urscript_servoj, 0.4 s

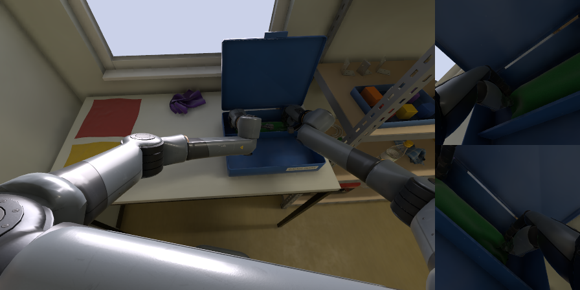R joints 44 40 -67 65 33 -18 38, 723 -197 832, 21 5 -98, 91 36 22, 0, tips 16 39 124, 24 53 125, 6 50 125, -13 48 121. L joints 51 13 -77 59 4 -69 102, 669 14 831, 19 8 -98, -91 -37 -21, 0, tips 16 -38 125, 24 -54 125, 6 -52 127, -13 -48 121. Torso joints 736. Base. Head 10 56. Camera 120 12 1478, 55 10 -83, 17 -99 0
servoj([0.7678, 0.7065, -1.1653, 1.1266, 0.5773, -0.3193, 0.6573]) # right
rq_move(255) # right
set_thumb([0.016, 0.039, 0.124]) # right
set_index([0.024, 0.053, 0.125]) # right
set_middle([0.006, 0.050, 0.125]) # right
set_ring([-0.013, 0.048, 0.121]) # right
servoj([0.8844, 0.2240, -1.3483, 1.0259, 0.0781, -1.2030, 1.7859]) # left
rq_move(255) # left
set_thumb([0.016, -0.038, 0.125]) # left
set_index([0.024, -0.054, 0.125]) # left
set_middle([0.006, -0.052, 0.127]) # left
set_ring([-0.013, -0.048, 0.121]) # left
set_torso([0.736])
set_base([0.000, 0.000, 0.0000])
set_head([0.1731, 0.9781])

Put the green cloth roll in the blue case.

rq_move(206) # right
set_thumb([0.016, 0.028, 0.124]) # right
set_index([0.025, 0.066, 0.124]) # right
set_middle([0.006, 0.065, 0.124]) # right
set_ring([-0.014, 0.065, 0.121]) # right
rq_move(206) # left
set_thumb([0.017, -0.028, 0.123]) # left
set_index([0.025, -0.066, 0.124]) # left
set_middle([0.006, -0.065, 0.125]) # left
set_ring([-0.014, -0.064, 0.121]) # left
set_base([0.000, 0.000, 0.0001])
